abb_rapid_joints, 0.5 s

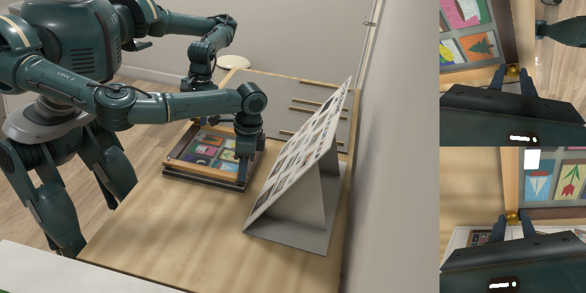R joints 81 -5 -79 47 -102 91 24, 554 47 855, -2 4 -100, -45 89 4, 31. L joints 67 63 -76 139 78 -94 -24, 301 216 856, 1 1 -100, -99 13 -1, 31. Torso joints 330. Base. Camera 994 -842 1504, -43 75 -51, 84 53 7
T_ROB_R: MoveAbsJ [80.6,-5.2,-79.4,46.7,-102.5,90.9,24.1], vmax, fine, tool0;
T_ROB_R: g_MoveTo 30.9;
T_ROB_L: MoveAbsJ [67.3,63.2,-75.6,138.6,78.4,-93.7,-24.0], vmax, fine, tool0;
T_ROB_L: g_MoveTo 31.2;
Set_torso [330.0];
Set_base [0.0,0.0,0.0];

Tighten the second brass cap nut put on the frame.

T_ROB_R: MoveAbsJ [82.2,-5.3,-82.4,46.3,-99.2,89.9,-44.3], vmax, fine, tool0;
T_ROB_L: MoveAbsJ [65.2,63.1,-73.0,138.4,78.5,-94.4,44.4], vmax, fine, tool0;
Set_torso [328.5];
Set_base [0.0,0.1,0.0];
